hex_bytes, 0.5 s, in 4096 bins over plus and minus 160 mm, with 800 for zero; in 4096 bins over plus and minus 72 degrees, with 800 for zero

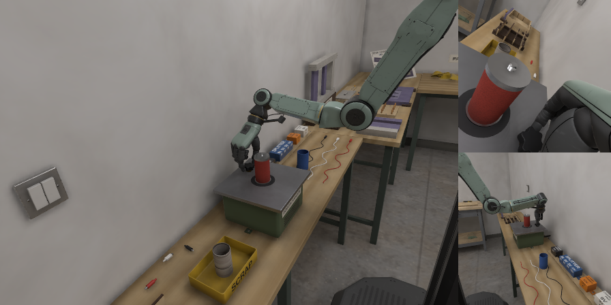R 23 551 990, 0 100 0, -77 0 -63, 21, tips 19 28 149, 20 84 151, 8 52 89, -13 48 80. Camera 1507, -4 44 90, 100 9 0

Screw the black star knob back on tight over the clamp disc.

80180176C8007FF7F2F6381C8E87AB8297017A48027FF7B37FE8007BC
